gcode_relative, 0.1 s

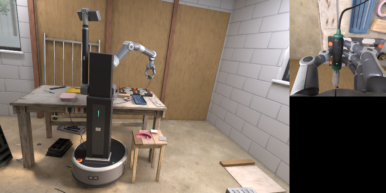R 499 -481 267, 1 0 -100, -15 99 0, 26, tips 0 -26 175, 30 23 177, 0 23 177, -30 23 177. Base. Camera -1557 -324 600, 96 -6 -28, -3 -99 11

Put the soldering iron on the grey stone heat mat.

G91 G1 X-17.4 Y-6.0 Z0.3 A-0.1 B0.2 C0.7 S11.2
